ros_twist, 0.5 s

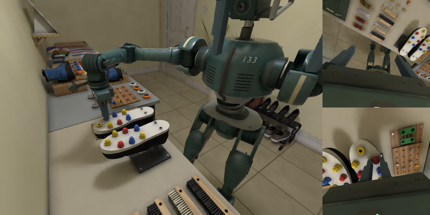R 491 -319 172, 0 1 -100, -26 -96 -1, 20. L 471 151 481, 0 0 -100, 0 -100 0, 110. Base. Camera 728 203 527, -63 -58 -52, -68 74 1

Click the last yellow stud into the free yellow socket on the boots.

right_twist: {linear: {x: -0.009, y: -0.009, z: 0.046}, angular: {x: 0.00, y: 0.00, z: 0.00}}
right_gripper: {position: 0.026}
left_twist: {linear: {x: 0.000, y: 0.000, z: 0.000}, angular: {x: 0.00, y: 0.00, z: 0.00}}
left_gripper: {position: 0.110}
cmd_vel: {linear: {x: 0.000, y: 0.000}, angular: {z: 0.000}}
